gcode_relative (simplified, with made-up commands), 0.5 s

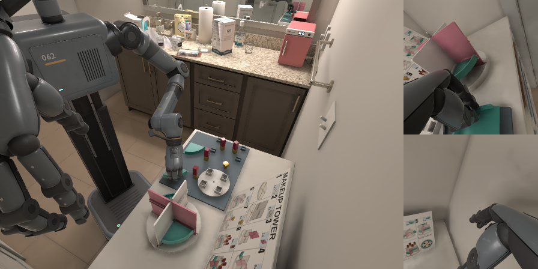R 702 -169 578, -3 23 -97, 86 -49 -14, 96, tips 17 -13 122, 29 106 123, 6 107 125, -18 107 121. L 463 115 58, 0 -2 -100, -82 58 -1, 0, tips 17 -36 123, 24 -51 125, 6 -52 124, -13 -41 65. Camera 910 -172 769, -52 52 -68, 69 72 3

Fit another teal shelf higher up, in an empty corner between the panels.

T2 G91 G1 X1.0 Y-0.8 Z4.3 A0.0 B0.0 C-0.5 S0.0
T2 M100 (thumb) 0.6 -3.8 -1.3
T2 M100 (index) -0.1 1.5 0.5
T2 M100 (middle) 0.0 2.7 0.1
T2 M100 (ring) -0.1 -0.1 -4.3
